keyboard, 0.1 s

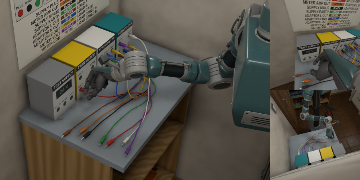R -98 967 1144, -48 84 -26, -43 3 90, 7, tips 15 31 124, 16 62 125, 6 44 74, -10 41 66, -22 39 59. Base. Camera 1104, 4 63 77, 100 -6 0

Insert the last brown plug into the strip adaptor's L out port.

> a15 f13 s10 q6 z2
